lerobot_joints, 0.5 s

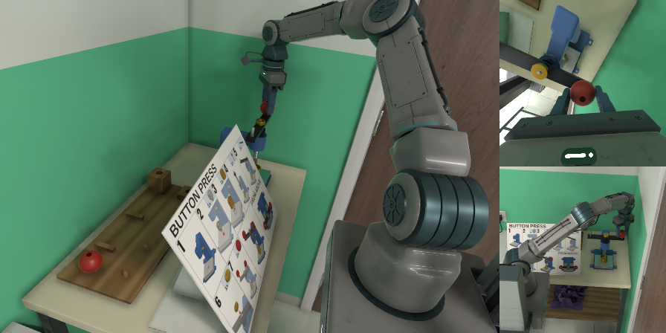R joints 76 50 42 70 -34 72 -65, 426 -508 242, -1 -1 -100, 51 -86 0, 47. Torso joints 593. Base. Camera 256 434 594, 18 -83 -52, -96 -27 11
{"j1.pos": 76.3, "j2.pos": 50.2, "j3.pos": 42.3, "j4.pos": 70.0, "j5.pos": -33.8, "j6.pos": 71.9, "j7.pos": -64.8, "grip.pos": 43, "t1.pos": 593.5, "forward.pos": 0.0, "left.pos": 0.0, "turn_left.pos": 0.0}

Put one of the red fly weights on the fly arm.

{"j1.pos": 76.2, "j2.pos": 50.6, "j3.pos": 42.0, "j4.pos": 70.8, "j5.pos": -34.0, "j6.pos": 70.7, "j7.pos": -64.5, "grip.pos": 54, "t1.pos": 593.3, "forward.pos": 0.0, "left.pos": 0.0, "turn_left.pos": 0.0}
